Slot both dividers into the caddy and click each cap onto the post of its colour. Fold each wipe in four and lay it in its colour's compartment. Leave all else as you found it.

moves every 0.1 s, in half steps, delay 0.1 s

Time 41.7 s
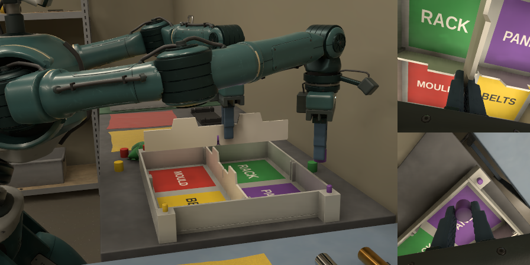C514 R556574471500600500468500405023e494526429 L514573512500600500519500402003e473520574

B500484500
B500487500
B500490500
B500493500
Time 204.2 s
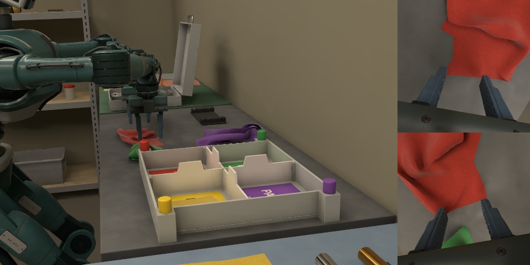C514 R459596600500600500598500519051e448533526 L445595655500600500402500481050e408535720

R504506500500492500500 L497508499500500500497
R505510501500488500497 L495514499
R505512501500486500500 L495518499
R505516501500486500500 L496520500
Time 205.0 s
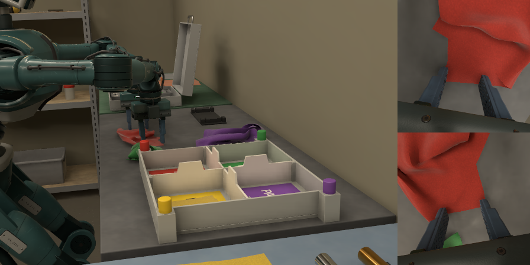C514 R461602600500600500595500532048e449536527 L444601654500600500402500481047e408538720

L498508501
hold
hold
R500504500500500500494 L498508501501500502496
hold
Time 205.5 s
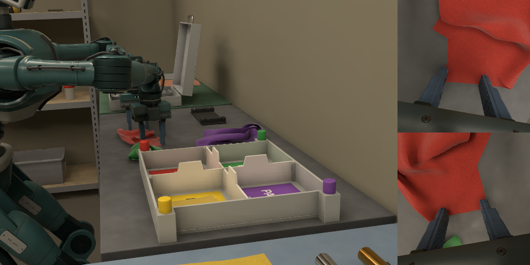C514 R461602600500600500595500532047e449536527 L444601654501600500402501481047e408538720

hold
hold
R502506499500500500494 L500508500499500503494
hold
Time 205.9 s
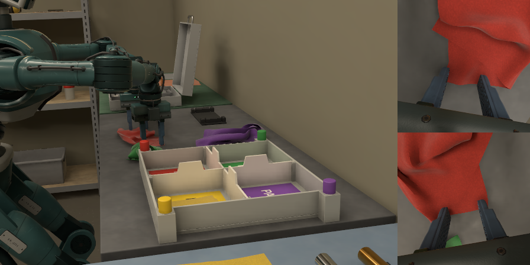C514 R461602600499600500595501533038e449536527 L444601654501600500402501481039e408538720

hold
hold
R502506499499502498496 L498508501501500502495
hold
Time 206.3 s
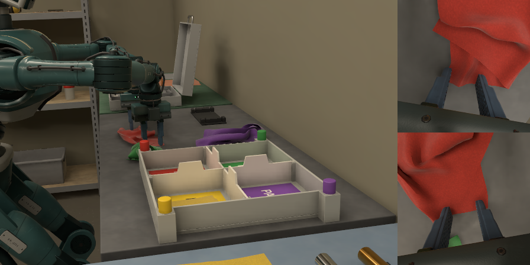C514 R461602600499600500595501532032e449536527 L444601654501600500402501480032e408538720

R500504500
hold
R503506501500500500494 L498508501501500502495
hold
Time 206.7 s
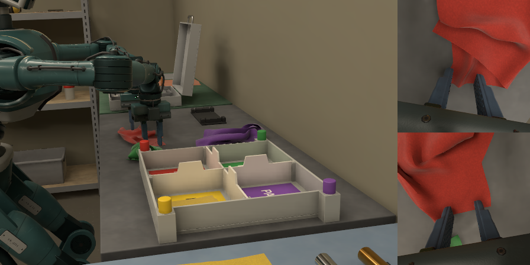C514 R461602600499600500595501532026e449536527 L444601654501600500402501480027e408538720

hold
R500506500
R500506500501500497495 L498508501499502503495
hold
R502504499500500500500
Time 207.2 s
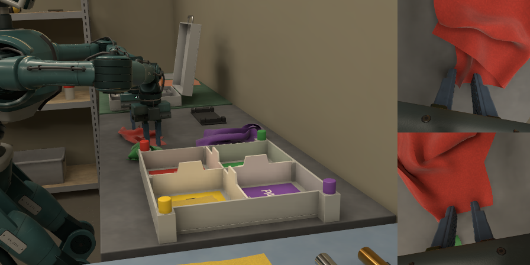C514 R461602600500600500595500532021e449536527 L444601654500600500402500481023e408538720

hold
R502506499500500500496 L497508499501498502495
hold
hold
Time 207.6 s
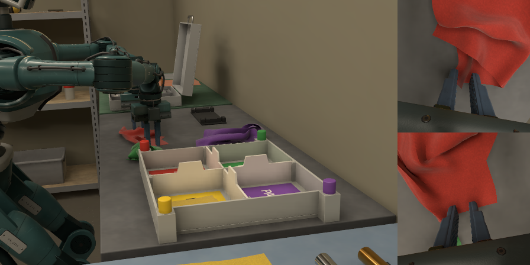C514 R461602600500600500594500533017e449536527 L444601654500600500402500480018e408538720

hold
R500506500500500500494 L498508501500502500494
hold
hold
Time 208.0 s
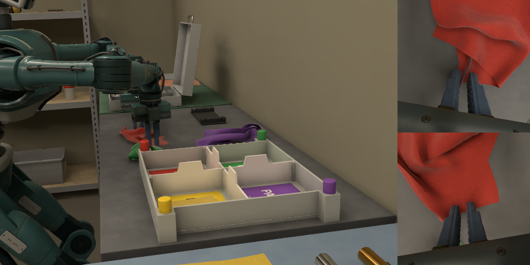C514 R461602600500600500594500533012e449536527 L444601654501600500402501481012e408538720

hold
R502506499500502500497 L498508501499500503497
R502506499500502500497 L498508501501500502505
hold
hold
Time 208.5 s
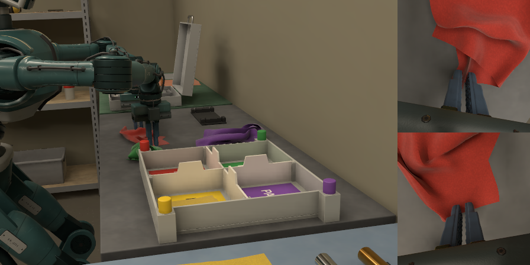C514 R461602600500600501595500532007e449536527 L444601654501600500402501481008e408538720

R500506500499500498495 L498508501499500503490
hold
hold
hold
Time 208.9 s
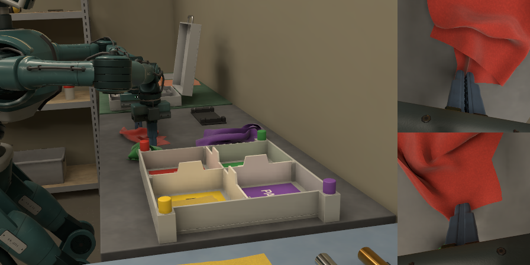C514 R461602600500600500595500533000e449536527 L444601654500600500402500481002e408538720

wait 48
R502496499
R502486499500500500516
R508478502500506500500
R515474505500510500536
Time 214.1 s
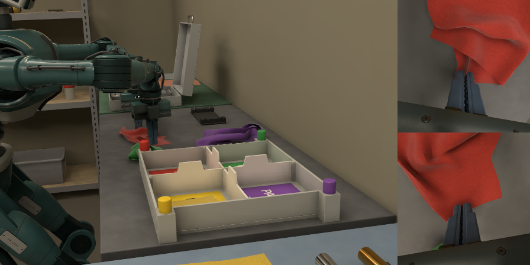C514 R462599600500600500595500531010e449535527 L444601654500600500402500481002e408538720

R521474508500514500500
R524478509501516502529
R520484509499512503500
R515490505500508500500
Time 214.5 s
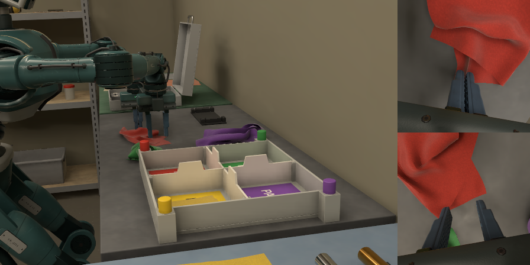C514 R466595602499600500598501521046e449533529 L444601654500600500402500481002e408538720

R508494502499506498500
R503498501
R501500502500500500500
hold
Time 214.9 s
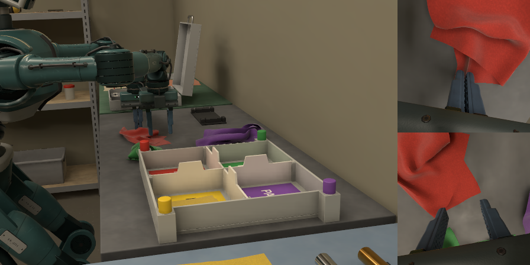C514 R467594602500600500598500519048e450533530 L444601654500600500402500481002e408538720

hold
R504504502500494500500
R509508506500490500500e501494506
R513512511500484500500e504496514
R517512516500478500500e505508516
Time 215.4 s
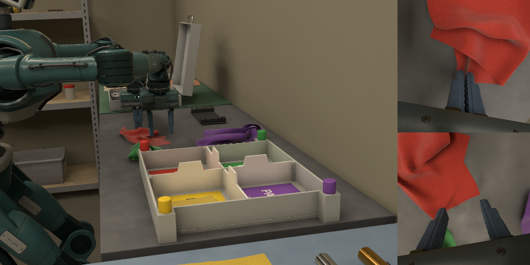C514 R468595603500600500597500524048e450532531 L444601654500600500402500481002e408538720

R518514515500476500500e506508522
R518516515500478500500e505506520
R514518512500482500500e504512514
R510520508500488500500e502516508
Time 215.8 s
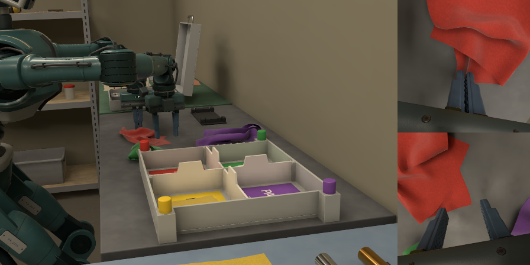C514 R472598606500600500592500540048e451535535 L444601654500600500402500481002e408538720

R505518504e499508505
R501516502
R493508497
R487504494
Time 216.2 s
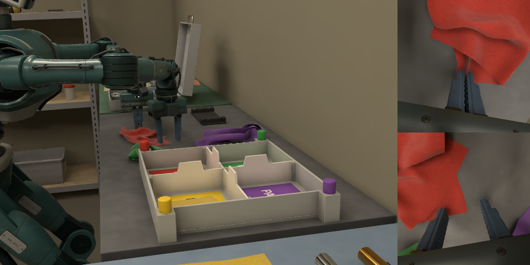C514 R473601607500600500590500543048e451536536 L444601654500600500402500481002e408538720

R486500492
R486500492
R485500490
R483500491
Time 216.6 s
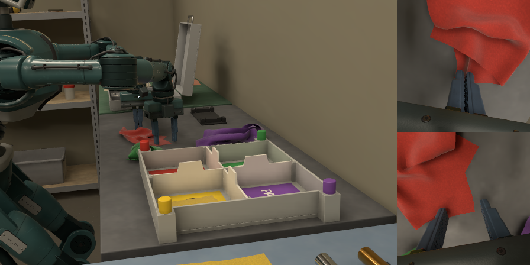C514 R469601605500600500590500543048e451536533 L444601654500600500402500481002e408538720

R484502493
R487502494
R492502495
hold
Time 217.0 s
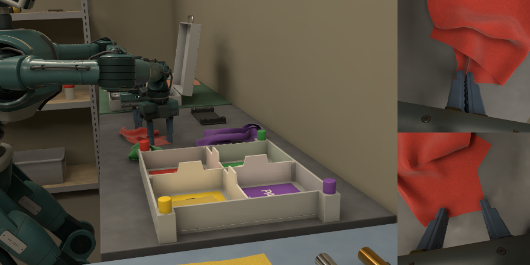C514 R466602604500600500590500543048e450536531 L444601654500600500402500481002e408538720

R500500500
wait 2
R502498499
R501496497
R501498495499498503500
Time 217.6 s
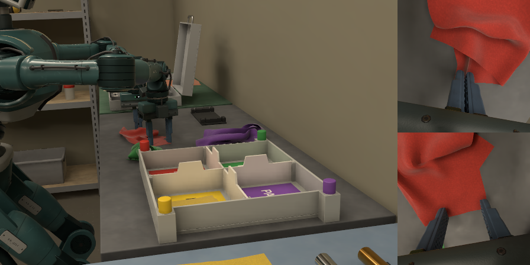C514 R466601603500600500590500543048e450536531 L444601654500600500402500481002e408538720

R503500493
R504504495
R503508498
R502510499
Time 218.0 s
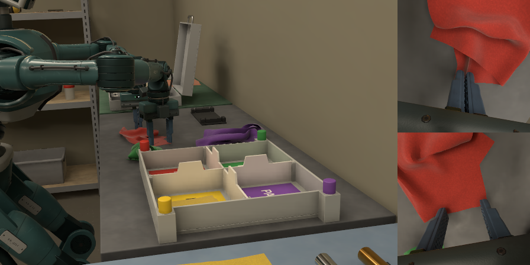C514 R467602602498600500590502544048e450536530 L444601654500600500402500481002e408538720

R500508500
hold
hold
R500506500500500500494
hold
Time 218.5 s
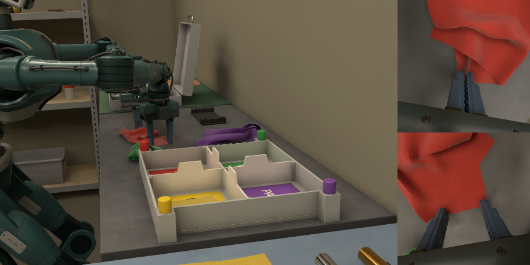C514 R467602602498600500590502544044e450537530 L444601654500600500402500481002e408538720

hold
hold
R500506500498502501495
hold
